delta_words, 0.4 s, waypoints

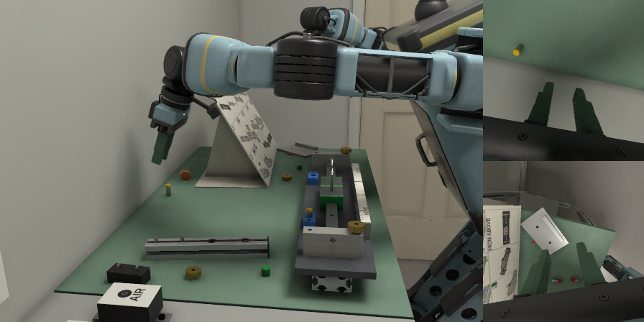R 227 203 1508, 0 100 0, 96 0 29, 36. L -187 275 992, -34 94 6, -17 0 -98, 28. Base. Camera 1268, -1 28 96, 100 3 0

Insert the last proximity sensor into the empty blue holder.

R right 0 L right 0 B505447500
